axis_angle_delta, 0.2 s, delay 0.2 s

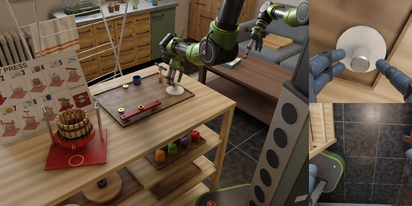R 595 -224 144, 5 2 -100, 52 -85 1, 126, tips 0 -75 146, 12 74 147, -12 74 147. L 504 260 66, -2 2 -100, 61 -79 -3, 44, tips 0 31 146, 12 -30 146, -12 -30 146. Base. Camera -587 630 718, 80 -19 -56, -23 -97 0

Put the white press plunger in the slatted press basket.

right position: 0.0 0.0 0.0
left position: 0.0 -0.1 -0.1; gripper: 3.7; thumb: 0.0 -0.4 0.0; index: 0.0 0.4 0.0; middle: 0.0 0.5 0.0
base: 0.0 0.0 0.0
